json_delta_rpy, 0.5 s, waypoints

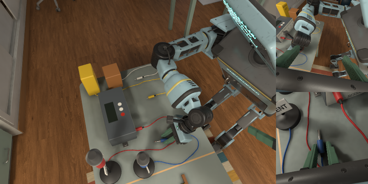R 572 -5 16, 55 -19 -82, -34 -94 0, 22. L 372 183 295, -8 -83 -55, -98 17 -11, 110. Camera 777 170 783, -25 -49 -83, -85 52 -5

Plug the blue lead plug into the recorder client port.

{"right": {"position": {"x": 0.0, "y": 0.8, "z": -0.8}, "rotation": {"roll": 0.1, "pitch": 0.0, "yaw": 0.2}, "grip": 0.03}, "left": {"position": {"x": 0.1, "y": 0.2, "z": -0.1}}}
